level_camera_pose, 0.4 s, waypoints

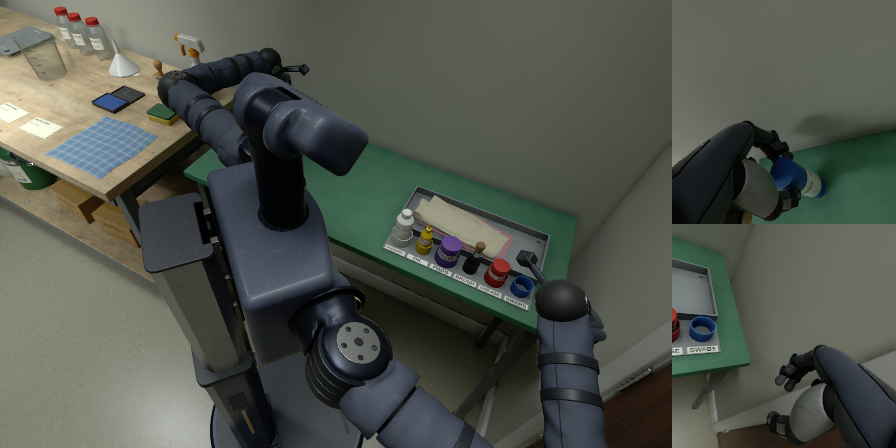R 457 719 351, 0 100 0, 96 0 28, 32, tips 15 23 124, 24 70 125, 7 71 125, -10 40 66, -22 39 60. L -151 764 1222, 0 100 0, -11 0 -99, 31, tips 15 -24 124, 24 -70 125, 6 -70 125, -10 -40 61, -21 -40 54. Base. Camera 867, 3 75 66, 100 -3 0
R614680338500600500596500528032t500500500i500500500m500500500r500500500l500500500 L462691555500600500489500401031t500500500i500500500m500500500r500500500l500500500 B500500500

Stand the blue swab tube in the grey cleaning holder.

Rt499501500 L472680548500600500483500401016t501488497i499505499m500505499r500500496l500499497
